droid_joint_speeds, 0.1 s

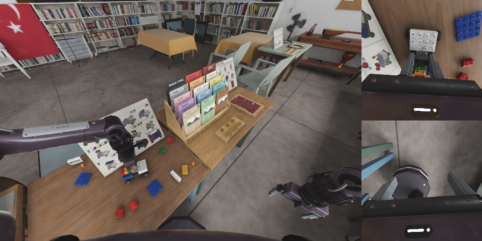R joints 62 109 -95 123 -58 -9 -39, 237 -451 104, -1 0 -100, -63 -77 0, 110. L joints 90 54 -115 109 -67 -8 -104, 416 243 96, 0 0 -100, -92 -38 0, 30. Torso joints 763. Base. Head 0 46. Camera 135 -1 716, 70 0 -72, 0 -100 0

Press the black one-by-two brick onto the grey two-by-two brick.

[0.00, 0.00, 0.00, 0.00, 0.00, 0.00, 0.00, 0.00, 0.00, 0.00, 0.00, 0.00, 0.00, 0.00, 0.00, 1.00, 0.000, 0.000, 0.000, 0.00, 0.00, 0.00]
